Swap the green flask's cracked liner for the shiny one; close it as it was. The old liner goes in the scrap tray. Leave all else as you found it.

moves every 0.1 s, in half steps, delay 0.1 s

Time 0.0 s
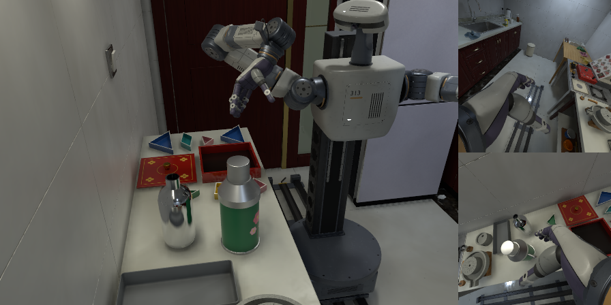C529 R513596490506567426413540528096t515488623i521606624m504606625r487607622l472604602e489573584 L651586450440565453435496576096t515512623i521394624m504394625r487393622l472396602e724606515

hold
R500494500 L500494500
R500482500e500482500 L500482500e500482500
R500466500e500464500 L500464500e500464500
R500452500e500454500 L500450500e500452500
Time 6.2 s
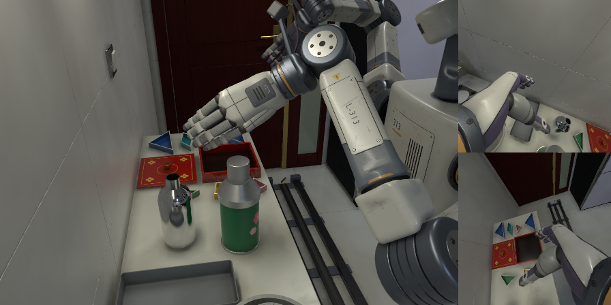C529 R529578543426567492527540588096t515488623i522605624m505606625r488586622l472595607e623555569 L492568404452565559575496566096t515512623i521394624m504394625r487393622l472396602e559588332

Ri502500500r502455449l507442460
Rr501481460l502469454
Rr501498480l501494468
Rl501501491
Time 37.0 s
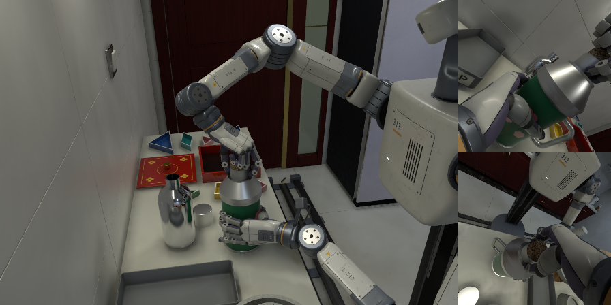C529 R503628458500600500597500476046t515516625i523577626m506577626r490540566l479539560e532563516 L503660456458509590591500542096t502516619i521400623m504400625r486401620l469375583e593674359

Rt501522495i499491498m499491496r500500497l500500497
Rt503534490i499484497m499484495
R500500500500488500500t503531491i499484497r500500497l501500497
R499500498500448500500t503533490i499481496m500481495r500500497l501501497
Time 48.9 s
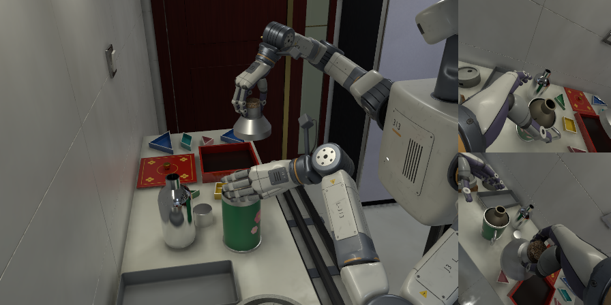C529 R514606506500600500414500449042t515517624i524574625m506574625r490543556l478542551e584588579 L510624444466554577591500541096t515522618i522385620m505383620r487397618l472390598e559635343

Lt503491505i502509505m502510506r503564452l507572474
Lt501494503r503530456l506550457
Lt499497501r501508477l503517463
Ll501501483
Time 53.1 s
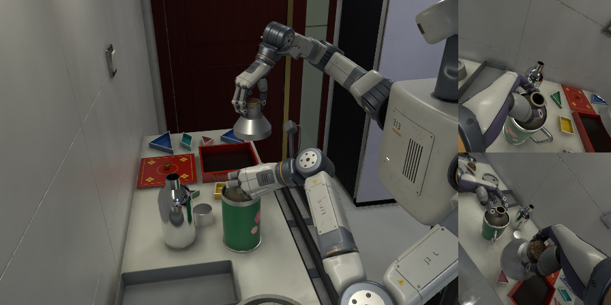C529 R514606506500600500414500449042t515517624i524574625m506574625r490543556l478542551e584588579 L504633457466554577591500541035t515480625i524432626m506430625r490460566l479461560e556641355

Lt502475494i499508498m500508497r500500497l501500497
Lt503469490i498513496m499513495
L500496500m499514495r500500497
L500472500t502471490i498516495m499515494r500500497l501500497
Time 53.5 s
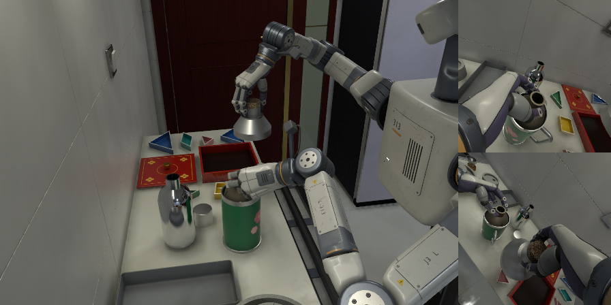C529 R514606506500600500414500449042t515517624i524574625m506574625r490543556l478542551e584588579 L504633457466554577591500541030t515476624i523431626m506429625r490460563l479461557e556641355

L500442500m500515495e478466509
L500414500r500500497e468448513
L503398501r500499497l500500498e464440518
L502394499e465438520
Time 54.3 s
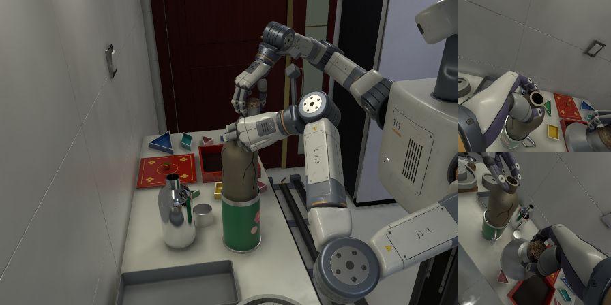C529 R514606506500600500414500449042t515517624i524574625m506574625r490543556l478542551e584588579 L504595457466555577591499541030t514476624i523432625m506430625r490459557l479460552e543617362

L474424460501490502500t504471490r500499499l500499499e496424476
L459454434500486500500e508460461
L446484415500482500500e517494454
L439500406500480500500e521514449
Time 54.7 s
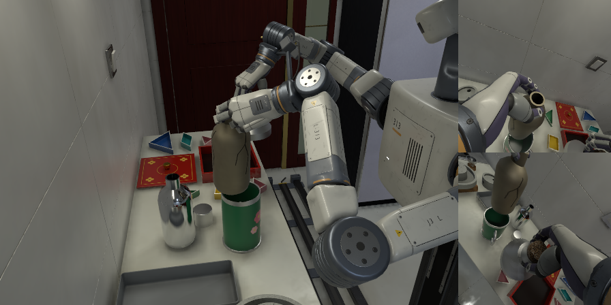C529 R514606507500600500414500449042t515517624i524574625m506574625r490543556l478542551e584588579 L495585445459555573587500549030t515476624i523432625m506430625r490458557l478459551e545607355

L439502406501480502500e520520460
L442504408501480502500
L443508411500482500500
L444524413500482500500
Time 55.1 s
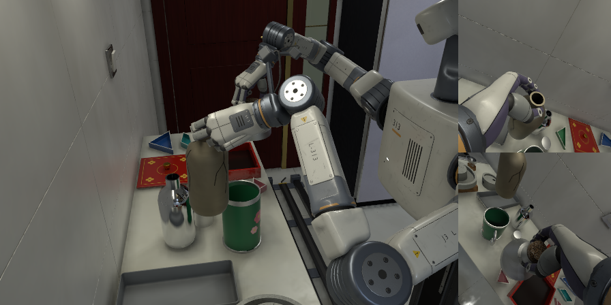C529 R514606506500600500414500449042t515517624i524574625m506574625r490543556l478542551e584588579 L482586425449554567579500561030t515476624i523432625m506430625r490458557l478459551e549611346

L448542418500482500500
L456566432500484500500
L466584448500488500500e532546470
L478598465500492500500e534550474
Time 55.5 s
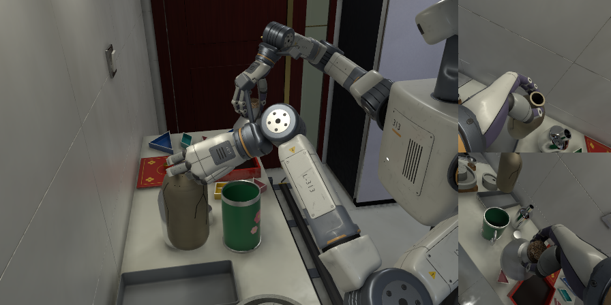C529 R514606506500600500414500449042t515517624i524574625m506574625r490543556l478542551e584588579 L472599410442554561572499569030t515476624i523432625m506430625r490458557l478459551e555619339

L489600478501494502500e534552480
L494586487
L495562491500498500500
L499532496
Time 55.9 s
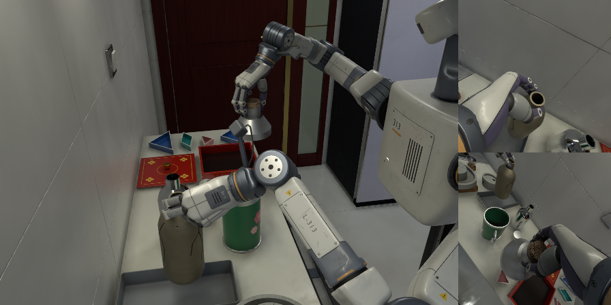C529 R514606506500600500414500449042t515517624i524574625m506574625r490543556l478542551e584588579 L470618406440554559570500571030t515476624i523432625m506430625r490458557l478459551e561629336

hold
L503498501
hold
Ri498487497m500485495
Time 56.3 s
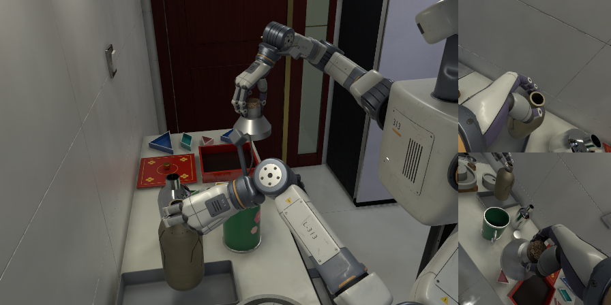C529 R514606506500600500414500449042t515517624i524574625m506574625r490543556l478542551e584588579 L470619406440554559570500571030t515476624i523432625m506430625r490458557l478459551e562630336

hold
L501506497
L506518492
L507534489
L504546494
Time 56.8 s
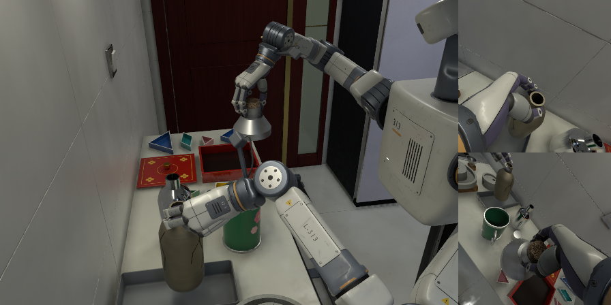C529 R514606507500600500414500449042t515517624i524574625m507574625r490543556l478542551e584588579 L471622405440554559570500571030t515476624i523432625m506430625r490458557l478459551e564632335

L502550499e515520495
L500540500
L500528500
L502522499
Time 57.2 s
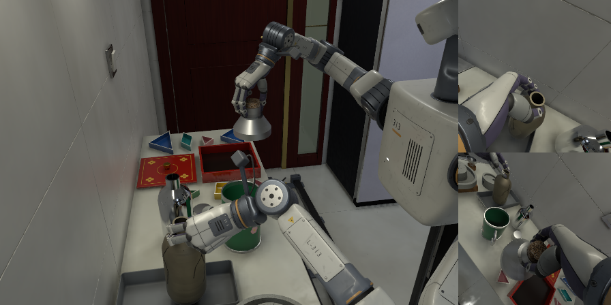C529 R514606506500600500414500449042t515517624i524574625m507574625r490543556l478542551e584588579 L471631405440554559570500571030t515476624i523432625m506430625r490458557l478459551e567636334

L502514499499500498500
hold
hold
hold
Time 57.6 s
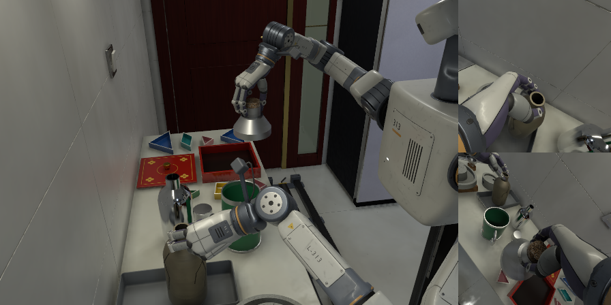C529 R514606506500600500414500449042t515517624i524574625m507574625r490543556l478542551e584588579 L471634404441555559570499571030t515476624i523432625m506430625r490458557l478459551e567637334

hold
Lt505471491r499499499l500499500
hold
hold
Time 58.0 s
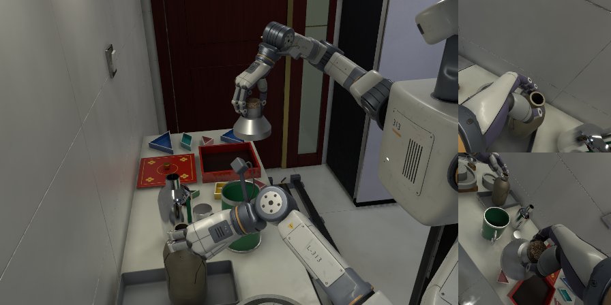C529 R514606506500600500414500449042t515517624i524574625m507574625r490543556l478542551e584588579 L471634404441555559570499571030t515476625i523432625m506430625r490457556l478458551e567637334

Lt502485496i499508498m500508497
Lt499500500i500501500m500499500r501501500l500501500
Lt499502500i500498500m500497500
Lt499503500i500495500m500495500
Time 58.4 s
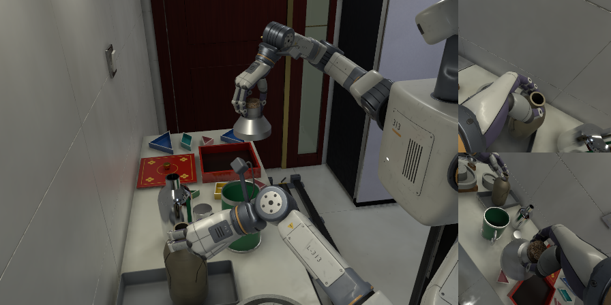C529 R514606506500600500414500449042t515517624i524574625m507574625r490543556l478542551e584588579 L471634404441555559570499571033t515478625i523431626m506429625r490457556l478458551e567637334

L501500502t501509500i500489500m500490500r500501502l501500501
Lt501512500i500487500m500489500r500501504l501502503
Lt500509500i500490500m500493500l501502505
Lt500504500i500496500r500501506l500501503
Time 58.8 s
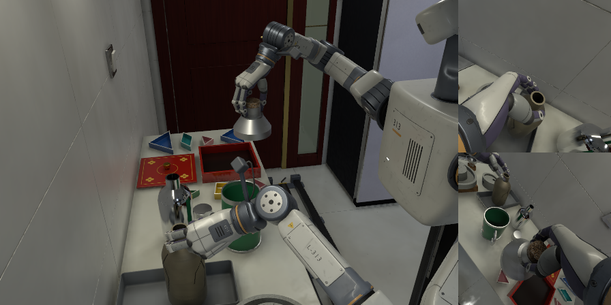C529 R514606506500600500414500449042t515517624i524574625m507574625r490543556l478542551e584588579 L471634405440555559570499571054t515488625i523419626m506418625r490459559l478460553e567637334

Ll500500502
Lt500499500i500501500r500501504l500500502
L510492491
L525476475r500500502
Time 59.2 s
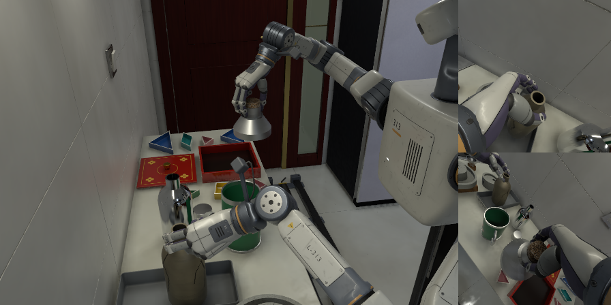C529 R514606506500600500414500449042t515517624i524574625m507574625r490543556l478542551e584588579 L471634405441555559570499571057t515489625i523417626m506417625r491460564l478461556e568637334

L534462482501504502500l501500502
L532454515503510503500
L514462556503516503500e477484514
L490478590503518503500l500500501e457490542
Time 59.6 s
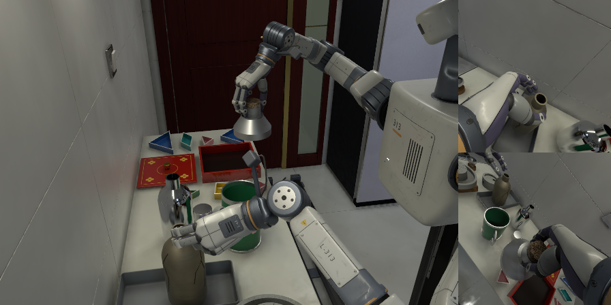C529 R514606506500600500414500449042t515517624i524574625m507574625r490543556l478542551e584588579 L477626405443553562573499568056t515489625i523417626m506417625r491460566l479461558e568634332

L475492603503518501500l500500501e449500561
L473496608503518503500e449502568
L472498606503518503500
L469504603503516503500
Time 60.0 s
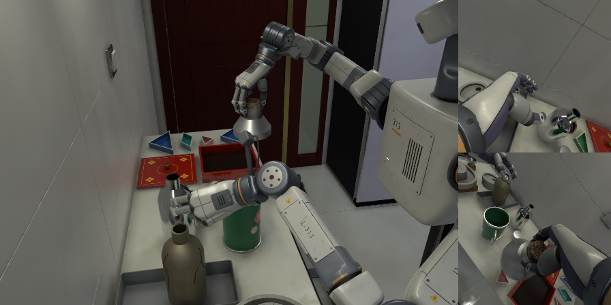C529 R514606507500600500414500449042t515517624i524574625m507574625r490543556l478542551e584588579 L473624427451551571582500557056t515489625i523417626m506417625r491460566l479461559e557634345

L469512590503512501500
L473518570e476502554
L482516542
L492508515501500502500
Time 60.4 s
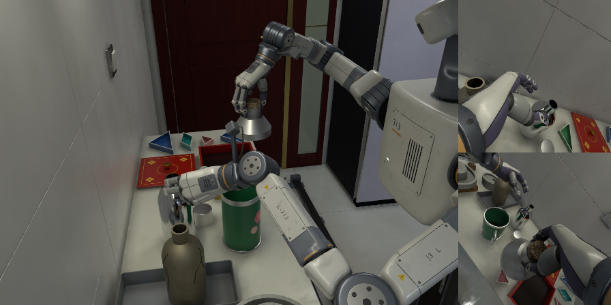C529 R514606507500600500414500449042t515517624i524574625m507574625r490543556l478542551e584588579 L467626445455550575586500551056t515489625i523417626m506417625r491460566l479461559e551634357

L498502501
hold
hold
hold
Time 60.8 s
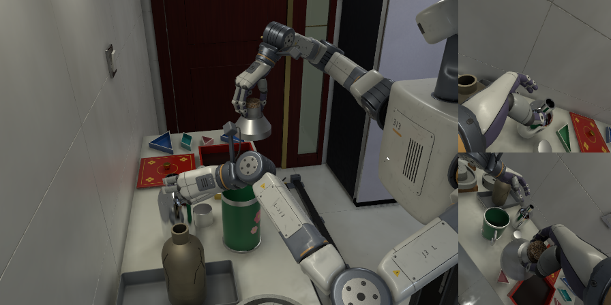C529 R514606506500600500414500449042t515517624i524574625m507574625r490543556l478542551e584588579 L466627446455549575586500551056t515489625i523417626m506417625r491460566l479461559e551635358

L490510516
L481522532
L475530544
L471530545
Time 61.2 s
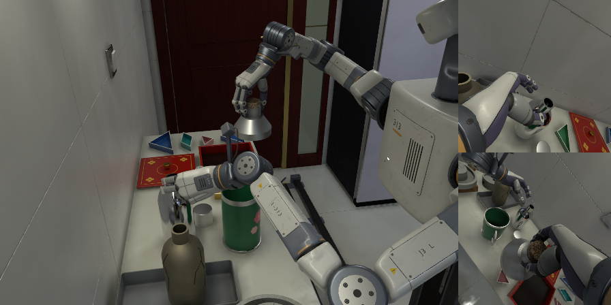C529 R514606506500600500414500449042t515517624i524574625m507574625r490543556l478542551e584588579 L464630450455549575586500551056t515489625i523418626m506417625r491460566l479461559e550636364

L474528542e489500542
L480524534
L490512520
L496504508
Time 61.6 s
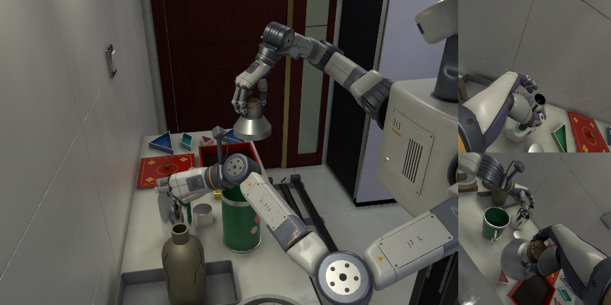C529 R514606506500600500414500449042t515517624i524574625m507574625r490543556l478542551e584588579 L458635458455549575586500551056t515489625i523418626m506417625r491460566l479461559e548636371

hold
hold
Lt500496500i500505500m500505500
hold
Lt500496500i500505500m500505500
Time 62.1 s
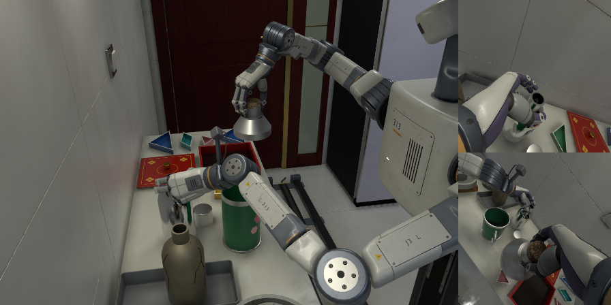C529 R514606506500600500414500449042t515517624i524574625m507574625r490543556l478542551e584588579 L458635459455549575586500551052t515487625i523420626m506420625r491460566l479461559e548636371

Lt500496500i500505500m500505500
Lt500496500i500505500m500505500
Lt500496500i500506500m500505500
Lt500495500i500506500m500505500
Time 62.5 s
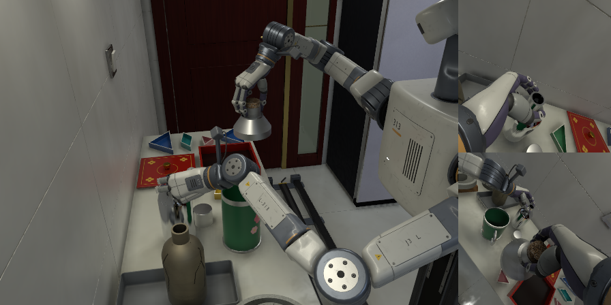C529 R514606506500600500414500449042t515517624i524574625m507574625r490543556l478542551e584588579 L458635459455549575586500551042t515483625i523426626m506426625r491460566l479461559e548636371

Lt500495500i500506500m500505500
Lt500495500i500506500m500499500
Lt500498500i500502500m500501500
Lt501488497i499506498m500506498r499500499l500500499
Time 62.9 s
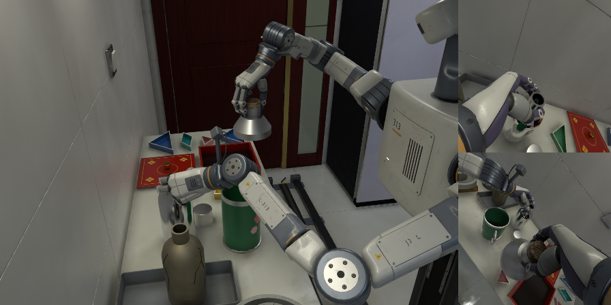C529 R514606506500600500414500449042t515517624i524574625m507574625r490543556l478542551e584588579 L458635459455549575586500551034t515479625i524431626m506428626r491460566l479461559e548636371

Lt502478494i499511497m499511497r500500497l500500497
L500496500t502471490i498515495m499514495
L502474499t502472491r500500497
L504448501t503472491i498516495m500515495r500500497l501499498
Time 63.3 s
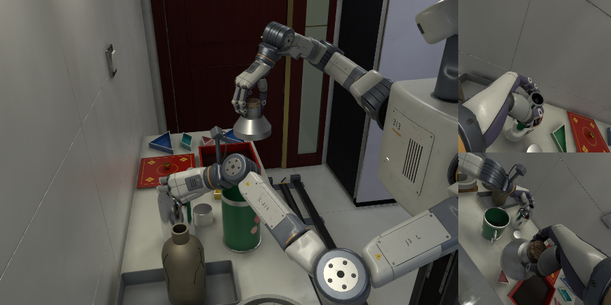C529 R514606506500600500414500449042t515517624i524574625m507574625r490543556l478542551e584588579 L458634458455549575586500552030t514476624i523432625m506430625r490460563l479461557e548636371

L513422500500502500500l501499498e484460495
L523408499r500500497l501499498e482454491
L530398496500502500500i498515496r500500497l500500498e482450491
Rt501528493i499487497m499485494 L534398499500502500500e485454494
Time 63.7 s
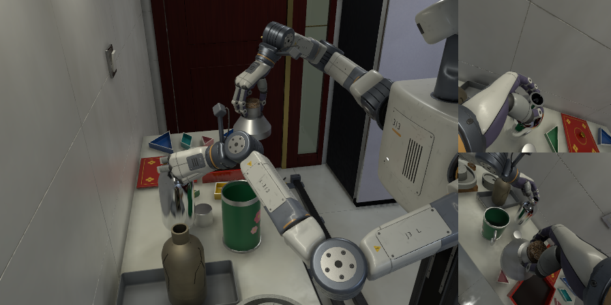C529 R514606506500600500414500449042t515517624i524574625m507574625r490543556l478542551e584588579 L462616458456549575586500551030t515477624i524433625m507430625r490460559l479460554e544627370

L534396499500502500500r500499498l500500498e485448499
L538400500500504500500e487448498
Rt502530493m499485495 L550408498500506500500e490454495
L565420498500506500500r499499499l500499499e493460492
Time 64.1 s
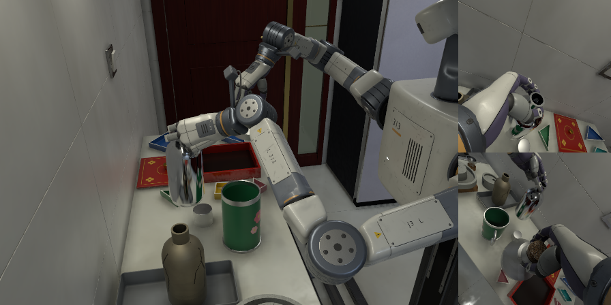C529 R514606507500600500414500449042t515517624i524574625m506574625r490543556l478542551e584588579 L471595458458549576588500548030t515477624i523433625m507430625r491459558l479460552e542616369

L581442496500506500500e499476484
L593464494500508500500e503490482
L600488496500508500500t504471491r500499499l500499499e506506479
L598504497500508500500e507510477
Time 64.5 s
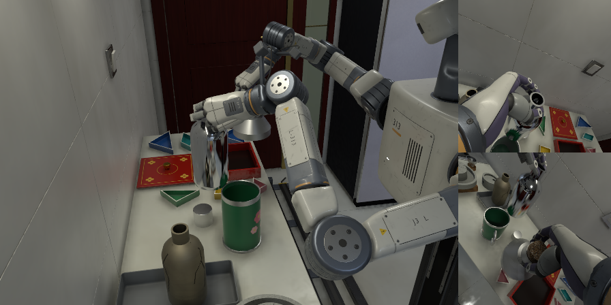C529 R514606506500600500414500449042t515517625i524574625m505574625r490543556l478542551e584588579 L490586458462549578590500544030t515477624i523433625m507430625r490458557l478459551e542614366

L581510496500508500500
L558508498
L531504498
hold
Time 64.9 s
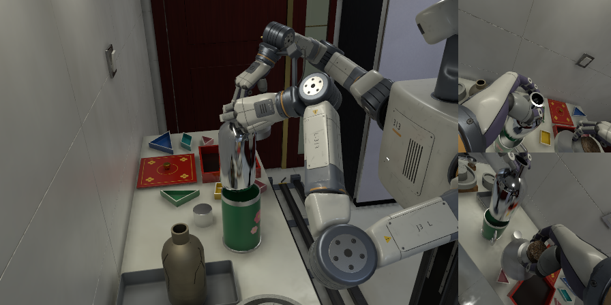C529 R514606506500600500414500449042t515517625i524574625m505574625r490543556l478542551e584588579 L503588457464549580591500541030t515477624i523433625m507431625r490458556l478458551e543615363

hold
L498500501500502500500
hold
hold
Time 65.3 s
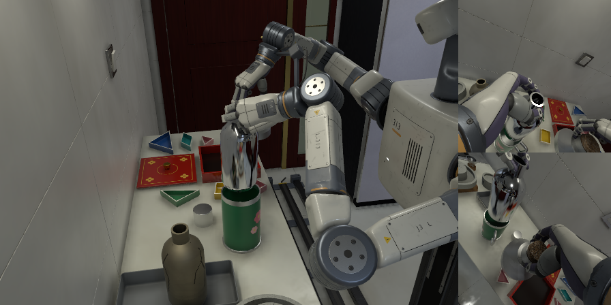C529 R514606506500600500414500449042t515517625i524574625m505574625r490543556l478542551e584588579 L503588457465549580592500540030t515477624i523433625m507430625r490458556l478458551e543616363

L501518496501500497500
L502540493
L500566494501500497500
L499584498e523556482
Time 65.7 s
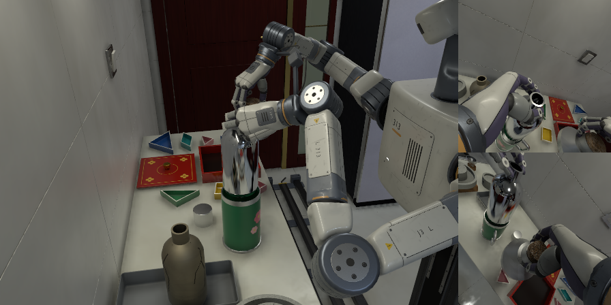C529 R514606506500600500414500449042t515517625i524574625m505574625r490543556l478542551e584588579 L503596456466549580592499540030t515477624i523433625m507430625r490458556l478458551e545622361

L500596500e529560478
L502596499e533560479
L502596499e535560480
L502592499e535554484
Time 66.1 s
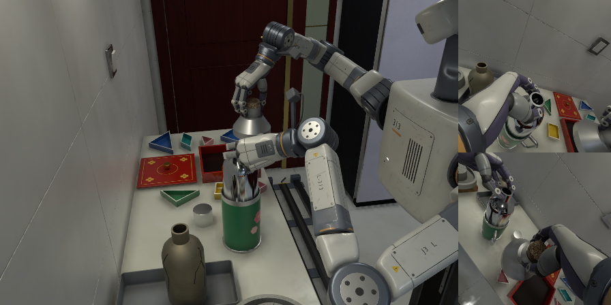C529 R514606506500600500414500449042t515517625i524574625m505574625r490543556l478542551e584588579 L503617456466549580592498540030t515477624i523433625m507430625r490458556l478458551e552635357

L502582499e531546486
L502566499e526536489
L500546500e519524494
L500530500
